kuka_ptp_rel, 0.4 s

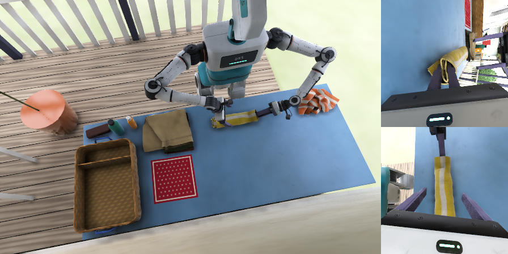R joints 100 55 -105 126 -77 52 -9, 362 -79 113, 0 52 -86, 96 -24 -14, 115. L joints 76 63 -110 109 148 -36 173, 371 91 32, -4 -86 -50, -3 -50 87, 17. Torso joints 327. Base. Camera 850 -400 1296, -37 6 -93, 22 98 -3

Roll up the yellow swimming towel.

R: PTP_REL {A1 -0.75, A2 -1.92, A3 0.09, A4 0.37, A5 -3.55, A6 0.34, A7 -8.65}
L: PTP_REL {A1 -0.85, A2 -0.39, A3 0.14, A4 -0.68, A5 0.32, A6 0.10, A7 -0.89}
L: GRIP(14.5)
SET_torso({t1 5.1})
